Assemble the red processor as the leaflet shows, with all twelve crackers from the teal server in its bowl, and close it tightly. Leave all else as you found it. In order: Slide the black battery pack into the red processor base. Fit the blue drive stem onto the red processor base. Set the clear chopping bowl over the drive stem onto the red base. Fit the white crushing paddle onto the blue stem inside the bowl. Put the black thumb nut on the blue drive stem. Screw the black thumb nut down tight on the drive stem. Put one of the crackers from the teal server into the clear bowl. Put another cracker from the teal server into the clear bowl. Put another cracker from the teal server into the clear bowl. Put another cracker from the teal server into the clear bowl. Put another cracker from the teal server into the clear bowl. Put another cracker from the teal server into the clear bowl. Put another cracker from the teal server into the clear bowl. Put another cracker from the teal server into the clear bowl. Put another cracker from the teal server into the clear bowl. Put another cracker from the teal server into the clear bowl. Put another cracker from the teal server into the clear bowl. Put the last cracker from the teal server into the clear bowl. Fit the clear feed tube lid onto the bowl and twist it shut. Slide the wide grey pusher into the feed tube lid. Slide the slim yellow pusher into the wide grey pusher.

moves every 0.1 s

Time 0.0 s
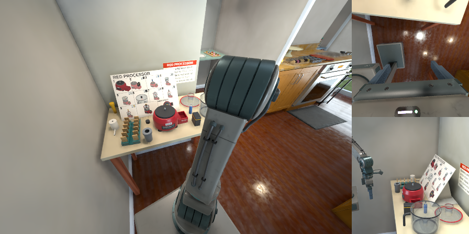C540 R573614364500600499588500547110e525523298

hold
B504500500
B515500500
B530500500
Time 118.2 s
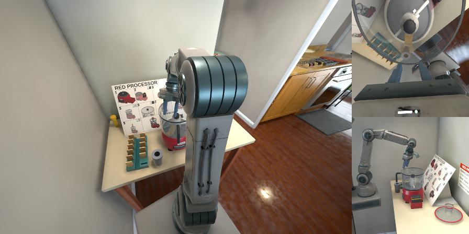C540 R491596363489595470594500466044e512521295

R484518455505491498500
R483527457505491499500
R481532461505490499500
R477534465505490499500
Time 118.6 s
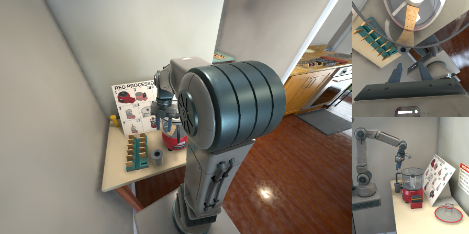C540 R483606345495597477598500479044e512520280

R472535469505490499500
R468536473505491499500
R464535479506490500500
R461534485506490500500
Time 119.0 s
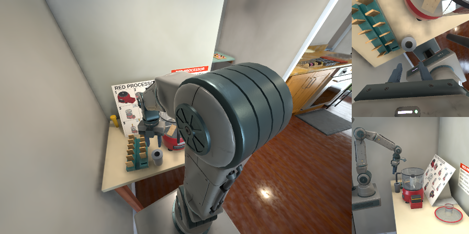C540 R471620334499599484600500493044e511520278

R458534490505490500500
R456533494505491501500
R455532498506491501500
R454531499506491501500
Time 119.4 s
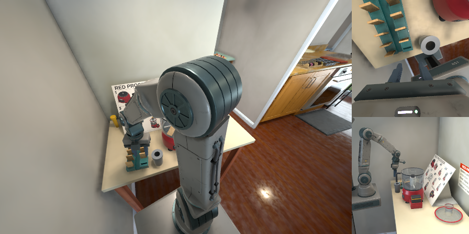C540 R453634331501600492600499507044e504521290

R455531500505490501500
R458529500505491502500
R469524500504493502500
R480518500503495501500
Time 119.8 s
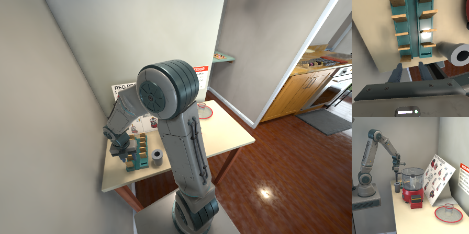C540 R437646331500600498598500520044e493526304

R491510501
hold
hold
hold
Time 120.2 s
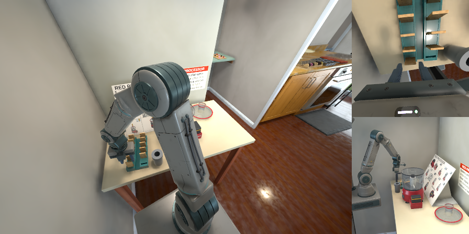C540 R434648332500600499598500522044e490527306

hold
R501507500501500500500
R501514501
R500514501
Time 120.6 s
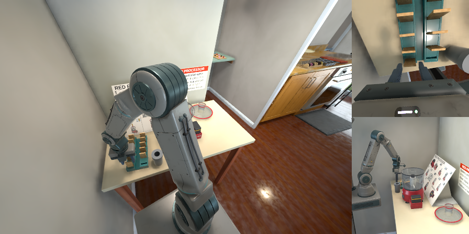C540 R434652332500600500598500522044e489528307

R500510501500501500500
hold
hold
R500500500
R500500500500500500488
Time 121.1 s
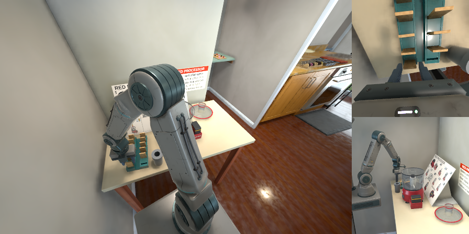C540 R434653332500600500598500521044e488529308

hold
hold
hold
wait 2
R500488500
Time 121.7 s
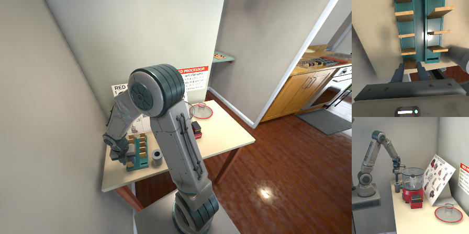C540 R434653332500600500598500521034e488529308

R501476500500499500500
R505469502499498500500
R511468506498496500500
R517462511497493499500
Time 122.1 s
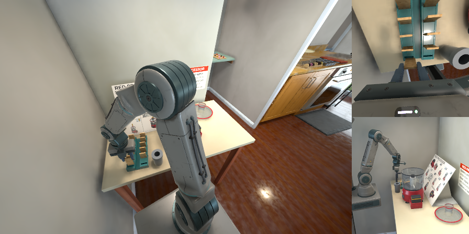C540 R436643333500600499597500524034e494525302

R523455513496491499500
R526451514495490498500
R527451516495490498500
R527452517495490498500
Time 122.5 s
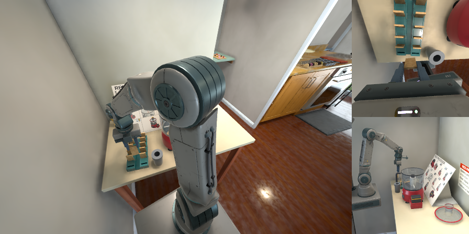C540 R446623339503600493593500536034e503522293

R529453517495490498500
R531453518496490497500
R531454519496490497500
R532455520496490497500
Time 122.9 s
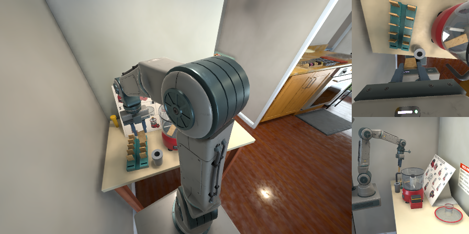C540 R458604346507599488587500549034e507520287

R534457520496490497500
R535458521496490496500
R537460522496490496500
R539465525496490496500
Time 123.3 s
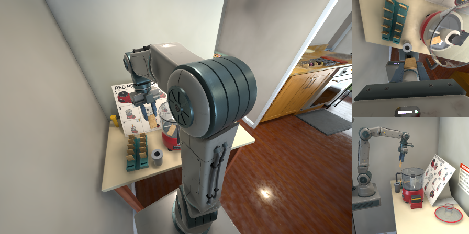C540 R473586354513598483579500561034e509520288

R543473527496490496500
R546489528496490496500
R547506529497490496500
R543523527497490496500
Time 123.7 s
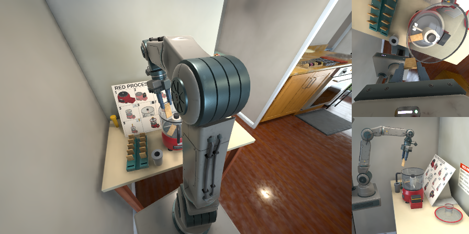C540 R491581365520596480570500572034e510521294

R538535524497490496500
R532545520497490496500
R528549518497490496500e505506522
R524551515498490496500
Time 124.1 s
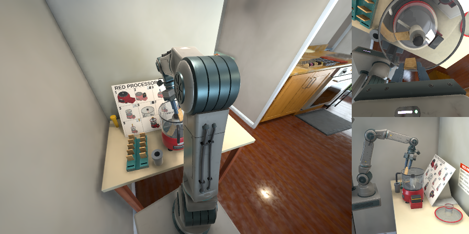C540 R505597373528594479559501581034e511523302

R521550514498491496500
R516544510499492496500
R512537507499494497500
R507528504
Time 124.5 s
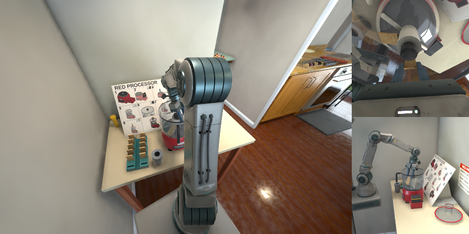C540 R512616377535592480550501587034e512526311

R502521501
R500512500
R499504499500499500507
hold
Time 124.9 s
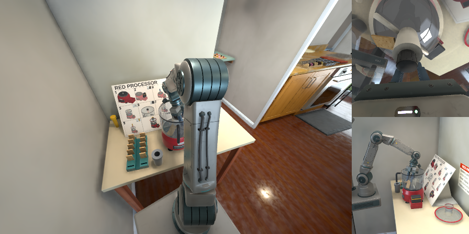C540 R513622377535591480549501587034e512527314

hold
hold
hold
hold
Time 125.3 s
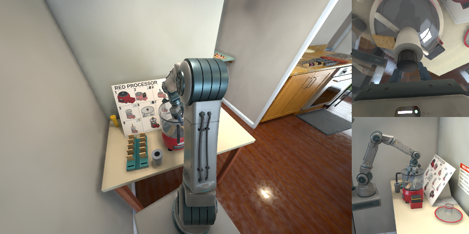C540 R513621377535591480548501588041e512527314

R500489500500501500500
R498478499
R491470494501504502500
R482467490502507503500
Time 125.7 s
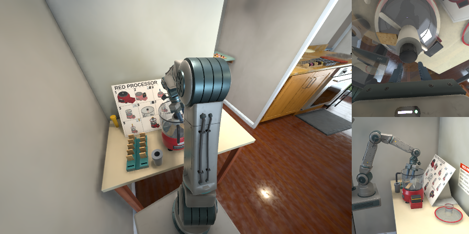C540 R511614377534592480550501586041e512525310

R472463484503511504500
R465461481504513505503
R459464477504513505500
R454471474503513505500
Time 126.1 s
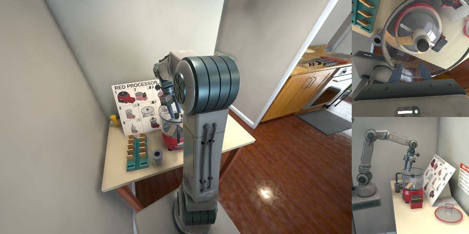C540 R498599370525595480564500577044e510522300

R450483472503513505500
R449495472504514505500
R451511473505514505500
R454525475505513505500
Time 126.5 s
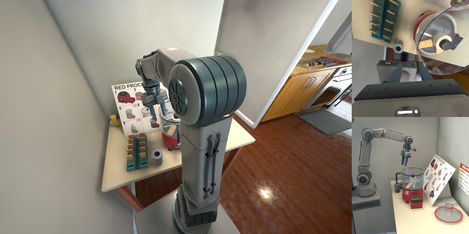C540 R477596359515597482577500563044e509521293

R460537479505513504500
R465544482505514504500
R470549485505514504500
R474552487505513504500
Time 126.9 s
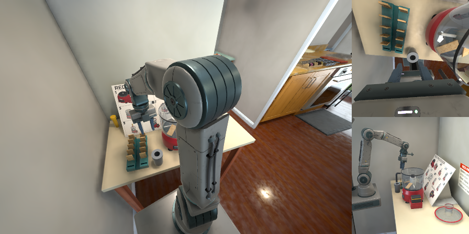C540 R462613351507599488588500547044e506521293

R478554490506513503500
R480555491506513503500
R482554492506513503500
R484551493506512502500
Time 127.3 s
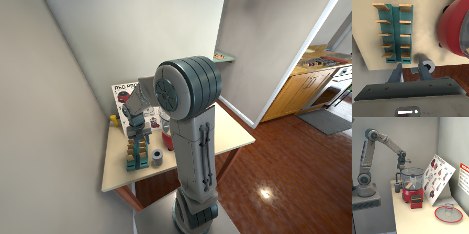C540 R454636347502600495595500530044e502523300

R489539495505510501500
R493526496503507501500
R497512498e497503509
R499504500
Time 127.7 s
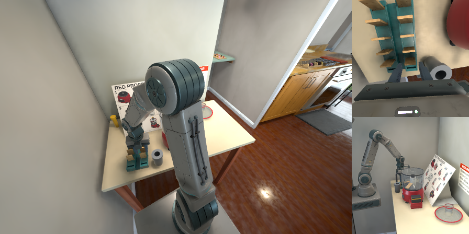C540 R450648345501600500598500520044e497526307

hold
hold
hold
R501507500
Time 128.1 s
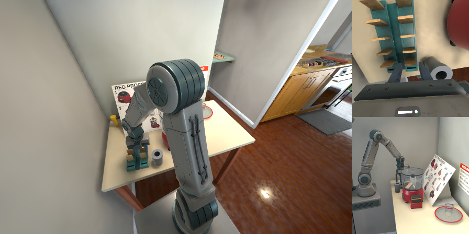C540 R450648346500600500598500520044e497526307

R501514499
R500515499
R500510499
hold
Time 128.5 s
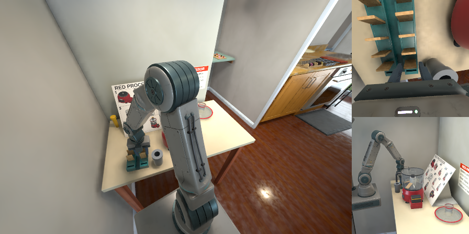C540 R450653345500600499598500520044e495527310

R500501500
hold
R500500501501500500488
R500500500
hold
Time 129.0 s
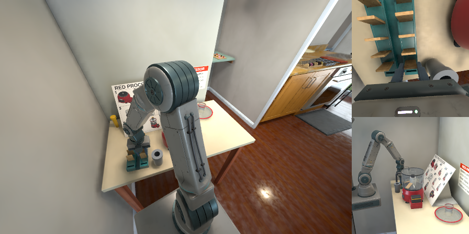C540 R450653345500600500598500520034e495527310

hold
hold
hold
R500487500
R501473501
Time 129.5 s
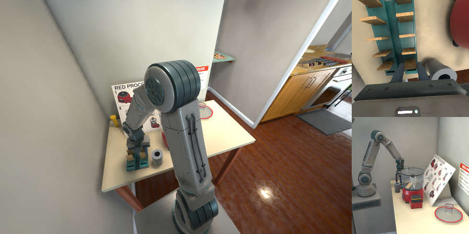C541 R450650345500600500598499521034e496527309

R503462503501502501500
R507459506502505501500
R510452509503507501500
R511446511504508501500
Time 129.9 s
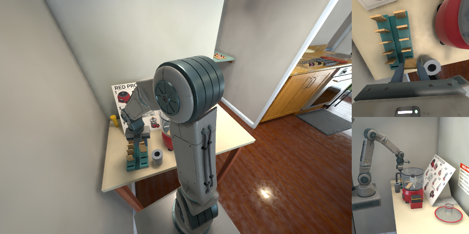C540 R453632348499600504599500513034e503522297

R513443512504509500500
R514443514504509500500
R516444516504509500500
R517445517504509500500
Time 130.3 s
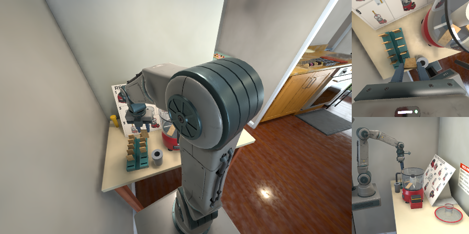C540 R459609354500599510600500501034e509520283

R519446518504509500500
R522448521505509499500
R526451524505509499500
R529456527504509499500
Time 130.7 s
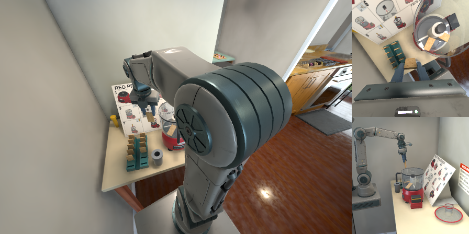C540 R469588363502599516599500488034e511520277

R534464532504509499500
R538474536504509499500
R542490539504509499500
R542505540505509499500
